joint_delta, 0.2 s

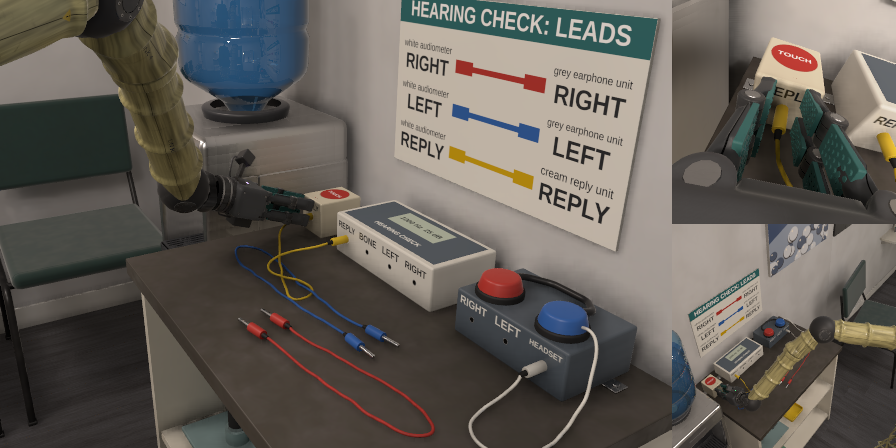R joints 105 -11 21 67 54 55 137, 1048 3 57, 86 -36 -35, -39 -92 -1, 28. Torso joints 638. Camera 112 -747 516, 76 53 -38, 58 -81 1

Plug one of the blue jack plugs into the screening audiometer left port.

R527499511526542524497503 T499
